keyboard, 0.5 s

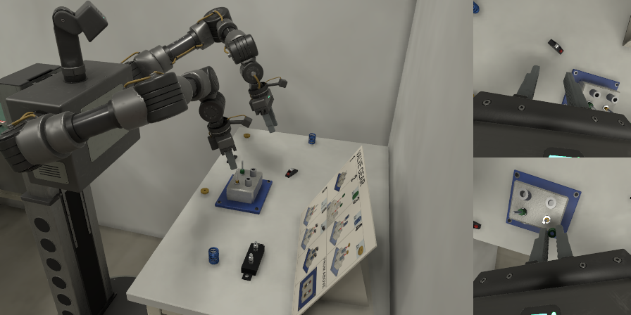R -15 683 1142, 27 96 6, 22 0 -98, 14. L 125 649 1342, 37 92 -9, -23 0 -97, 43. Base. Camera 830, 0 50 87, 100 0 0

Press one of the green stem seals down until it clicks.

R> d13 f9 w16 x14 L> d73 f17 w89 q8 l2
